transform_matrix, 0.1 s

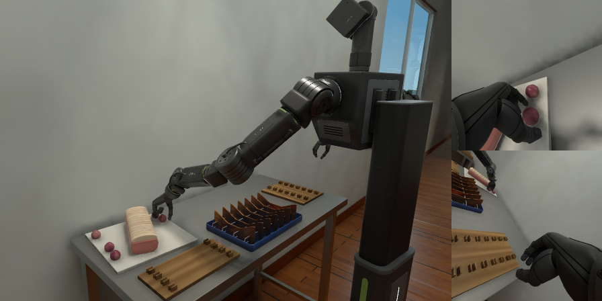R 437 -369 191, 18 19 -97, 68 68 26, 15, tips 13 26 105, 18 54 105, 4 53 105, -11 54 102, -24 55 91. L 547 482 33, -1 0 -100, -77 -64 1, 30, tips 12 -10 105, 13 -69 105, 5 -37 62, -8 -34 55, -18 -33 50. Base. Camera -502 958 572, 78 -59 -23, -60 -80 2
right matrix: -0.709 0.682 0.179 0.437 0.705 0.684 0.186 -0.369 0.004 0.258 -0.966 0.191; gripper: 0.015; thumb: 0.013 0.026 0.105; index: 0.018 0.054 0.105; middle: 0.004 0.053 0.105; ring: -0.011 0.054 0.102; little: -0.024 0.055 0.091
left matrix: 0.639 -0.769 -0.006 0.547 -0.769 -0.639 -0.001 0.482 -0.003 0.005 -1.000 0.033; gripper: 0.030; thumb: 0.012 -0.010 0.105; index: 0.013 -0.069 0.105; middle: 0.005 -0.037 0.062; ring: -0.008 -0.034 0.055; little: -0.018 -0.033 0.050
base: 0.000 0.000 0.000

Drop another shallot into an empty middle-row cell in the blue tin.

right matrix: -0.709 0.682 0.178 0.437 0.705 0.684 0.186 -0.369 0.005 0.258 -0.966 0.191; thumb: 0.013 0.025 0.105
left matrix: 0.640 -0.768 -0.006 0.547 -0.768 -0.640 0.000 0.482 -0.004 0.004 -1.000 0.032; gripper: 0.025; thumb: 0.012 -0.015 0.105; index: 0.013 -0.065 0.105
